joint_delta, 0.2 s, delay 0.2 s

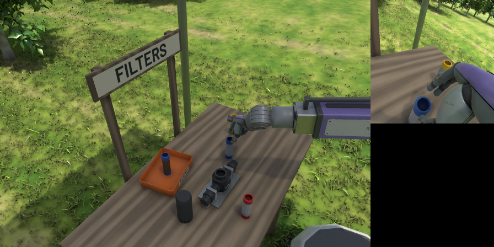R joints -14 85 37 -38 -68 100, 660 49 971, 30 11 -95, 34 -94 0, 45, tips 15 17 122, 24 77 123, 6 78 123, -8 32 78, -18 32 70. Torso joints 703. Base. Camera 444 841 1688, 38 -69 -62, -89 -44 -5

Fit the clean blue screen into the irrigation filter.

R499477508492521519467t500513500i499486500m501485500r500500499l500500501 B500500500
